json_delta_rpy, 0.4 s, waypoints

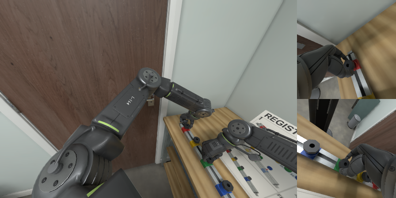R 470 20 57, 14 -13 -98, -74 65 -19, 17, tips 13 19 105, 13 59 105, 5 37 62, -8 34 55, -18 33 49. L 581 191 58, -7 -18 -98, -36 -91 20, 19, tips 13 -17 105, 13 -60 106, 6 -37 62, -8 -34 56, -18 -33 50. Base. Camera 117 64 547, 57 59 -57, 71 -70 0

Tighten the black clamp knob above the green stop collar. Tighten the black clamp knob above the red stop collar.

{"right": {"position": {"x": 3.2, "y": 3.0, "z": -1.3}, "rotation": {"roll": 0.0, "pitch": -0.7, "yaw": -36.9}, "grip": 0.00, "thumb": {"thumb_x": 3.5, "thumb_y": 33.9, "thumb_z": -14.2}, "index": {"index_x": 4.5, "index_y": -32.5, "index_z": -14.4}, "middle": {"middle_x": 0.0, "middle_y": 0.1, "middle_z": -4.3}, "ring": {"ring_x": 0.0, "ring_y": 0.0, "ring_z": -3.0}, "little": {"little_x": 0.6, "little_y": 0.0, "little_z": -3.4}}, "left": {"position": {"x": -0.2, "y": -2.2, "z": -0.3}, "rotation": {"roll": -0.1, "pitch": 0.1, "yaw": -34.6}, "grip": 0.01, "thumb": {"thumb_x": 3.3, "thumb_y": -34.9, "thumb_z": -13.5}, "index": {"index_x": 5.2, "index_y": 34.8, "index_z": -15.4}, "middle": {"middle_x": 0.0, "middle_y": -0.1, "middle_z": -5.2}, "ring": {"ring_x": -1.0, "ring_y": 0.0, "ring_z": -4.2}, "little": {"little_x": 0.6, "little_y": 0.0, "little_z": -3.4}}, "base": {"forward": 0.1, "left": 0.0, "turn_left": 0.0}}
